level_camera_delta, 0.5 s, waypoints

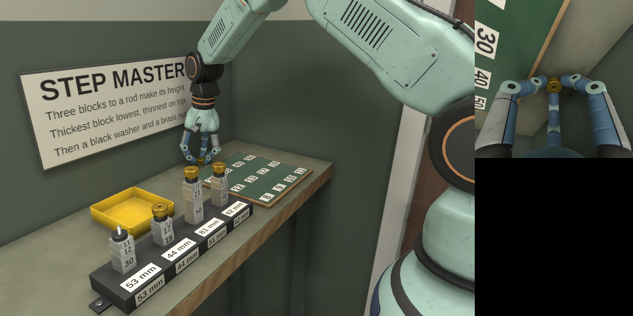R -103 347 844, -8 99 6, -81 -11 58, 24, tips 0 -20 146, 18 10 146, -17 10 147. Base. Camera 354, 0 38 92, 100 1 0

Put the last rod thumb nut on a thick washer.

R500493500500500500481t500509496i489494495m513493494 B500500500
